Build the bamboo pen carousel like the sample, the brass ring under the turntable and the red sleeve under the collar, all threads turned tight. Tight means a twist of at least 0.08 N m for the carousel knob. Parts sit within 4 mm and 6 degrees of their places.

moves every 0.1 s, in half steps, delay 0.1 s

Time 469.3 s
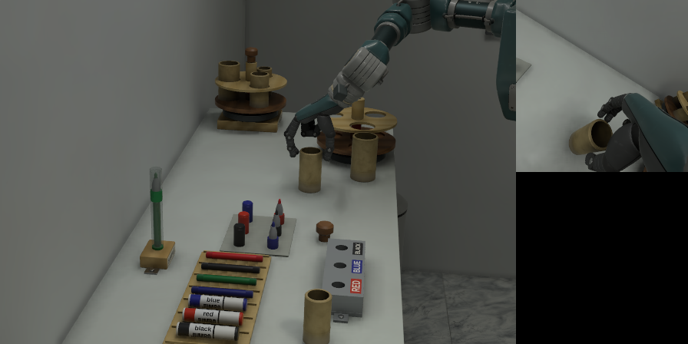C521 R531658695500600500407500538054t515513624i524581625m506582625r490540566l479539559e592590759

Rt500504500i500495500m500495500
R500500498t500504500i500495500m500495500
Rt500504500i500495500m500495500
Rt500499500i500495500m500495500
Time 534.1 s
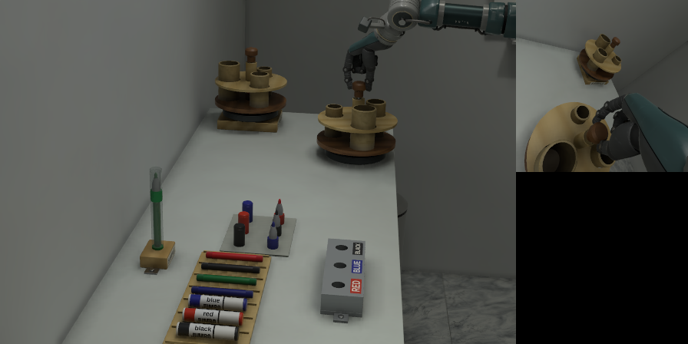C521 R562635753498600501439498579010t505531625i526567626m506545570r490542562l479540556e660589712

Rt514516494i492483494
Rt512518493i494482494
Rt510520493
Rt502500499i496500500
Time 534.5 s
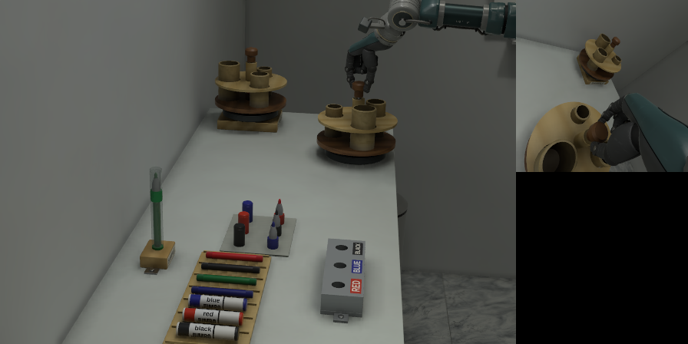C521 R562635753498600501439498579015t516528625i516570626m506545570r490542562l479540556e660589712

Rt500498499i498502500
Rt500496500i499504500
Rt498497500i502503500
Rt490499500i508501500
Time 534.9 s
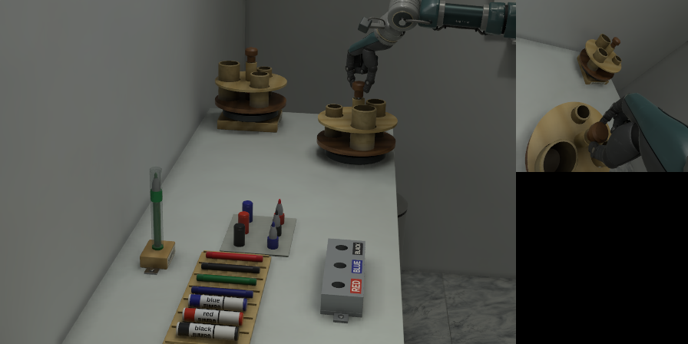C521 R562635752498600501439498579020t517524624i515574626m506545570r490542562l479540556e660589712

Rt483504500i515496500
Rt482508500i517492500
Rt489509499i511491499
Rt500512499i501489498
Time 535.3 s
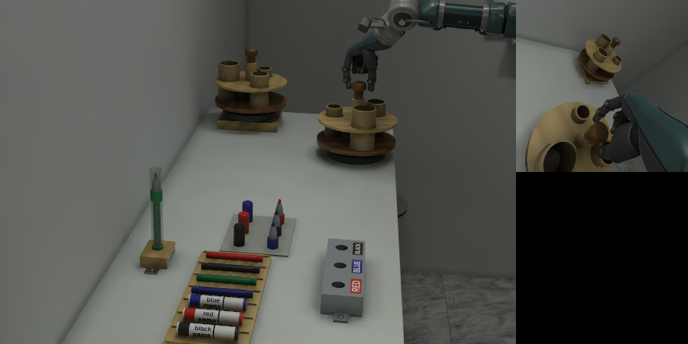C521 R562635752499600501439498579011t497530625i533567626m506545570r490542562l479540556e660589712

Rt510516499i493485497
Rt513517498i490482495
Rt515509499i492486496
Ri492486495
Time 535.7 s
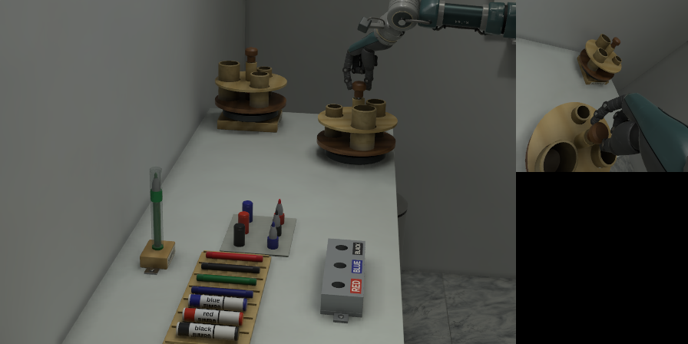C521 R562635752498600501439498579003t500536624i531564626m506545570r490542562l479540556e660589712

Rt515510498i492486495
R502500496t515512496i491485494
Rt514514495i491484494
Rt514516494i491483494
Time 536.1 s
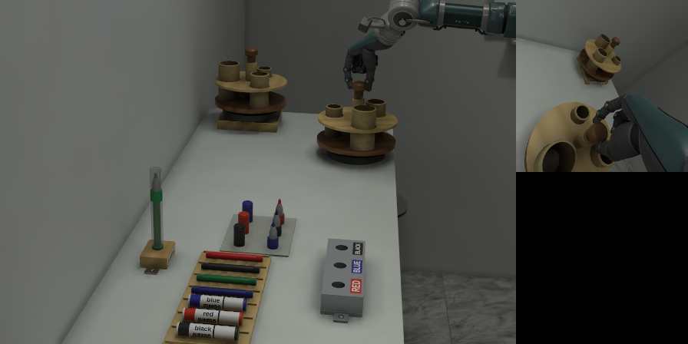C521 R562635753498600501439498579012t507530625i525568626m506545570r490542562l479540556e660589712

Rt513517494i493482494
Rt511519493i495481494
hold
Rt501499499i498501500
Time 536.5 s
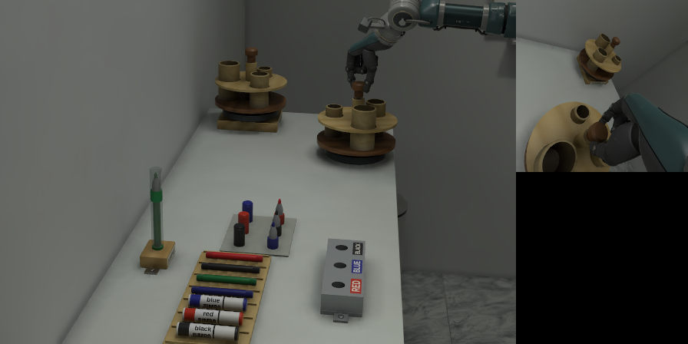C521 R562635753498600501439498579014t518528625i514569626m506545570r490542562l479540556e660589712

Rt499496500i500505500
Rt498496500
Rt493497500i506502500
Rt486501500i513498500
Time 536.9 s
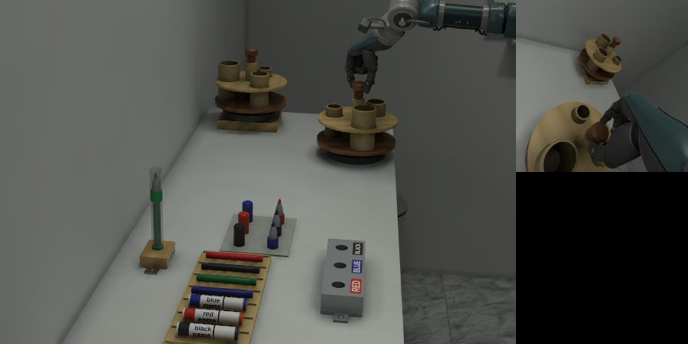C521 R562635752499600501439498579021t515524624i516574626m506545570r490542562l479540556e660589712

Rt482507500i517493500
Rt485509499i514492499
Rt495511499i505490499
Rt506514499i495487497
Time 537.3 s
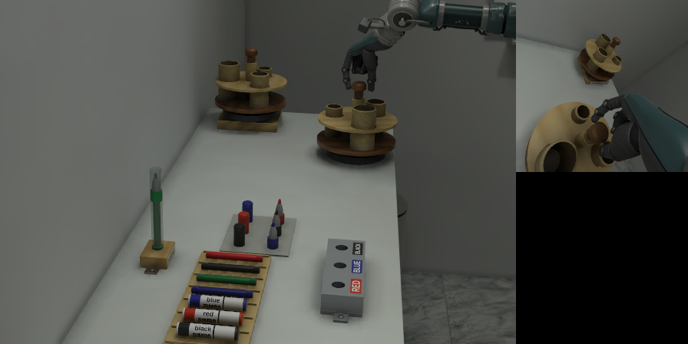C521 R562635752499600501439498579008t496532624i534565625m506545570r490542562l479540556e660589712

Rt513517499i490483496
Rt515510500i491486496
Rt515510499
Rt515511498
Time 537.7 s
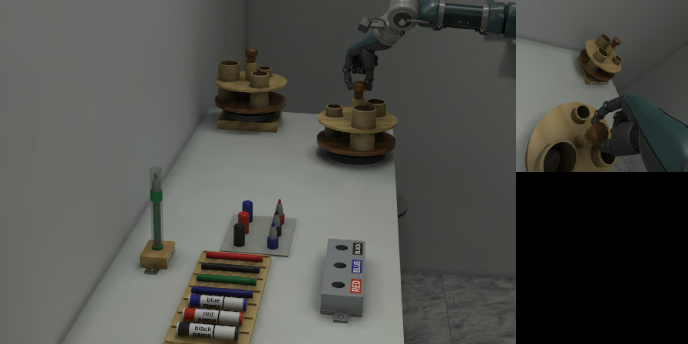C521 R562635753498600501439498579007t502533625i530565626m506545570r490542562l479540556e660589712

Rt514513496i492485494
Rt514514495i491485494
Rt514515495i491484494
Rt513517494i492483494
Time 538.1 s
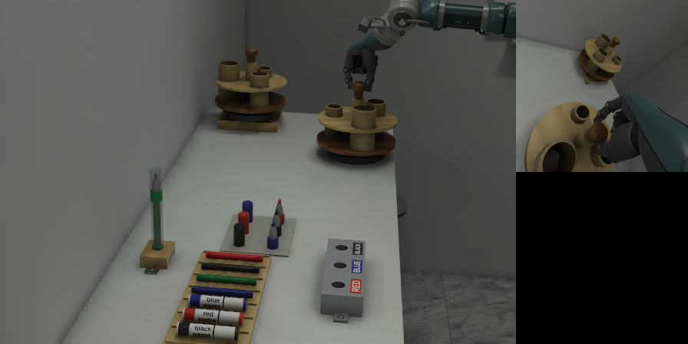C521 R562635753498600501439498579012t508529625i523568626m506545570r490542562l479540556e660589712

Rt512518493i494482494
Rt510519493
Rt503500499i497500500
Rt500497499i499503500
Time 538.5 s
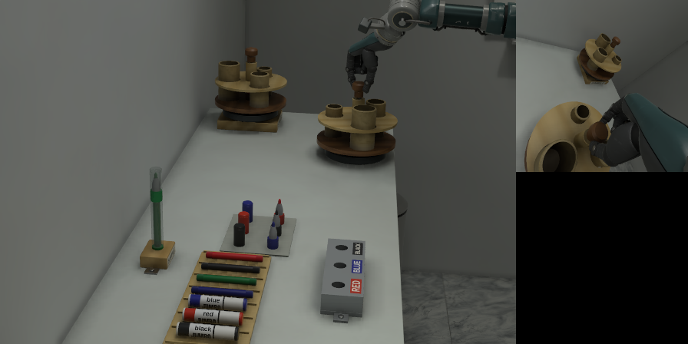C521 R562635753498600501439498579015t517527625i514570626m506545570r490542562l479540556e660589712

Rt499496500i499505500
Rt496497500i503503500
Rt489500500i510500500
Rt483505500i516495500
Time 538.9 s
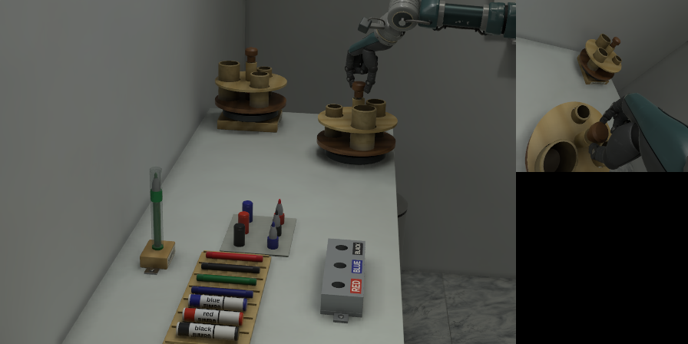C521 R562635752499600501439498579021t512523624i518574626m506545570r490542562l479540556e660589712

Rt483509500i516492500
Rt491510500i509491500
Rt502513499i499488498
Rt512516499i492484496
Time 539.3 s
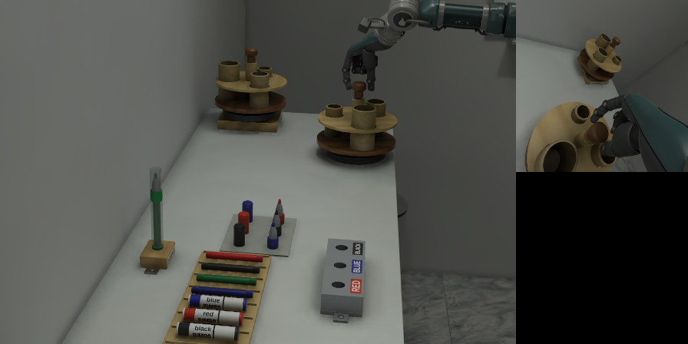C521 R562635752498600501439498579005t497534624i533564626m506545570r490542562l479540556e660589712

Rt514516498i491483495
Rt515510499i492486496
Rt515510498i491486495
Rt515510497
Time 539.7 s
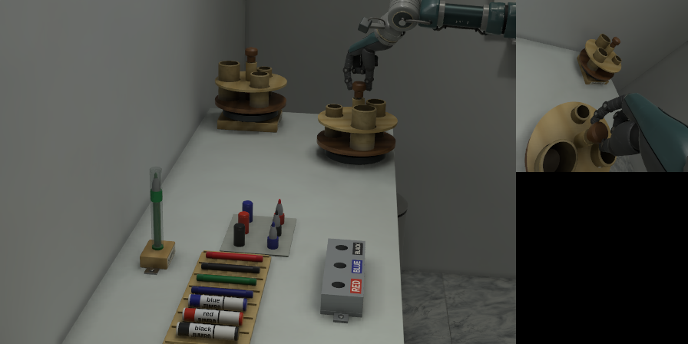C521 R562635753498600501439498579006t502534625i530565626m506545570r490542562l479540556e660589712

Rt514513496i491485494
Rt515515495i492484494
Rt514516494i492484494
Rt513518494i493483494
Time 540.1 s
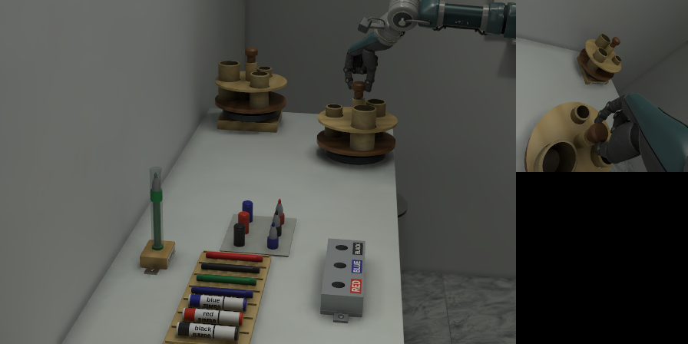C521 R562635753498600501439498579013t510529625i522569626m506545570r490542562l479540556e660589712

Rt511519493
hold
Rt502498499i499502500
Rt500495499i499505500
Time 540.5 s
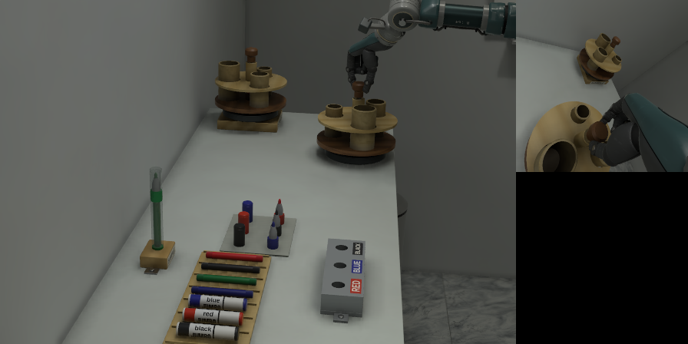C521 R562635753499600501439498579016t517527624i514570626m506545570r490542562l479540556e660589712

Rt498496500i501504500
Rt492498500i507502500
Rt484503500i514497500
Rt482508500i517493500
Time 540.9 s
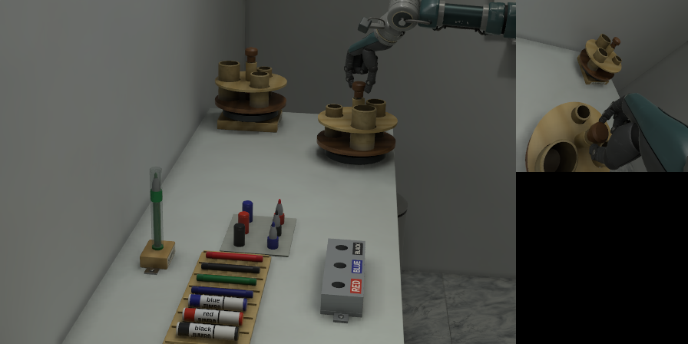C521 R562635752498600501439498579020t508524624i522573626m506545570r490542562l479540556e660589712

Rt487510500i512491500
Rt498512500i503489499
Rt508515499i494485497
Rt514517498i491483495
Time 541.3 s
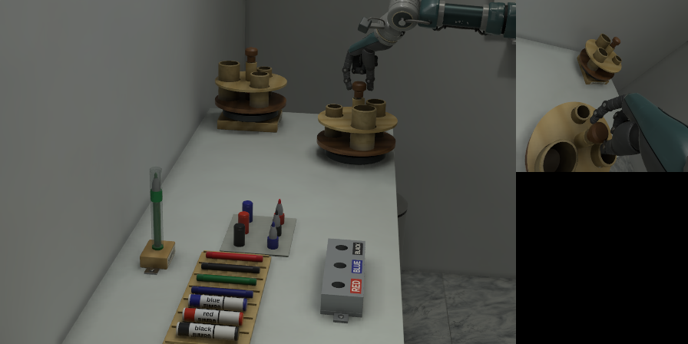C521 R562635752498600501439498579004t498535625i533563626m506545570r490542562l479540556e660589712

Rt515510499i491486496
Rt515510499
Rt515510498i491486495
Rt514512496
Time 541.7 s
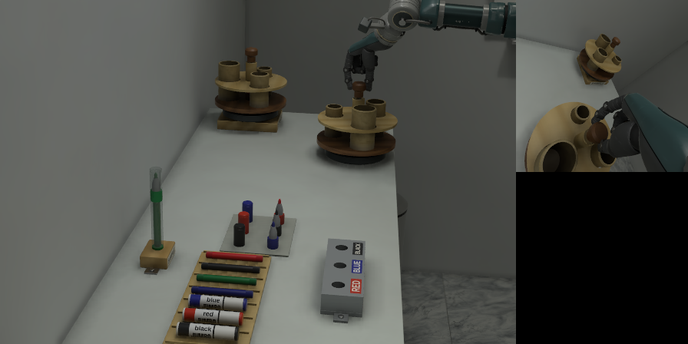C521 R562635753498600501439498579008t503532625i529565626m506545570r490542562l479540556e660589712

Rt514514495i491485494
Rt514516494
Rt514517494i493483494
Rt512519493i495482494
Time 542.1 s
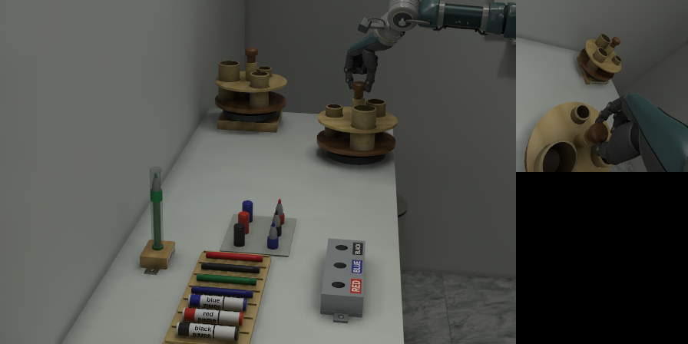C521 R562635753498600501439498579014t511528625i520569626m506545570r490542562l479540556e660589712

Rt510520493
Rt502500499i497501499
Rt500497500i499504500
Rt499496500i499504500
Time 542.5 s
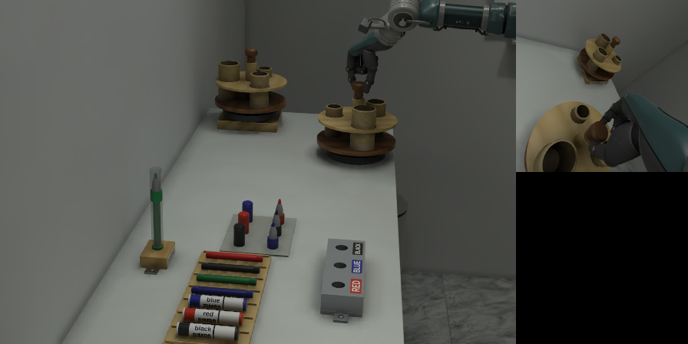C521 R562635752498600501439498579018t517526624i514572625m506545570r490542562l479540556e660589712

Rt495497500i504502500
Rt487501500i511499500
Rt482506500i517494500
Rt484509499i516492500
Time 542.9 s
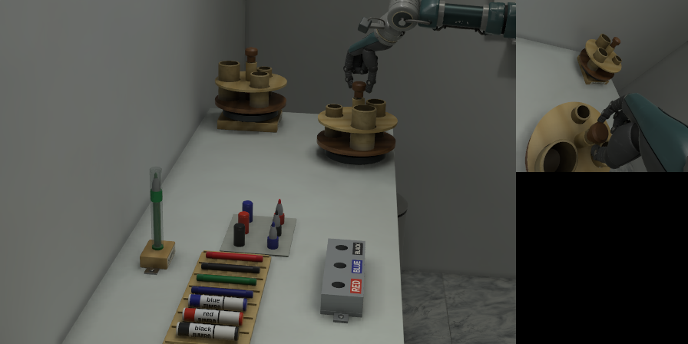C521 R562635752498600501439498579018t504525625i526572626m506545570r490542562l479540556e660589712

Rt493510499i507491499
Rt505513499i497487498
Rt513517499i491483496
Rt515511500i491486496
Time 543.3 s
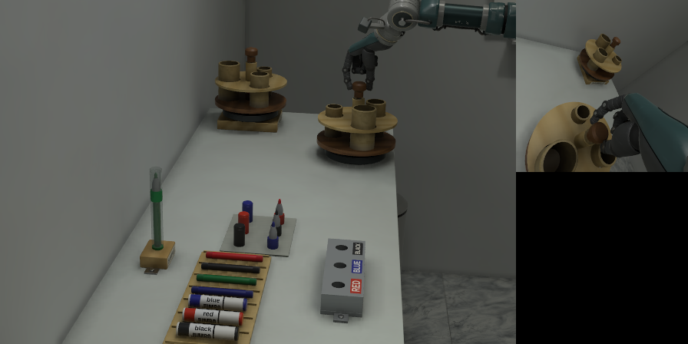C521 R562635752498600501439498579003t499535624i532563625m506545570r490542562l479540556e660589712

Rt515510499
hold
Rt515512497i492486495
R502500496t514513496i491485494
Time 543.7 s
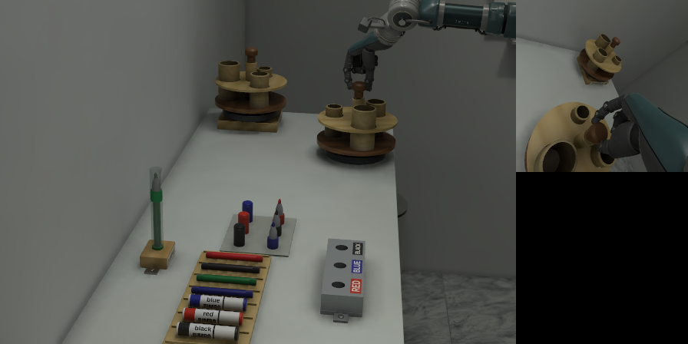C521 R562635753498600501439498579008t503532625i529565626m506545570r490542562l479540556e660589712

Rt515514495i491485494
Rt514516494i492483494
Rt513518493i494482494
Rt511519493
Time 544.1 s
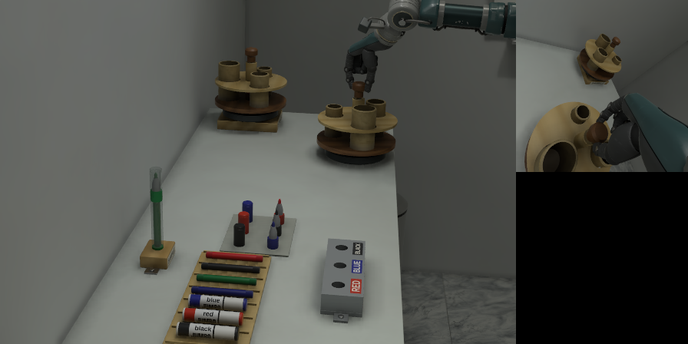C521 R562635753498600501439498579015t513527625i517569626m506545570r490542562l479540556e660589712

Rt503500499i497500500
Rt501498500i499503500
Rt500496500i499505500
Rt498497500i502503500
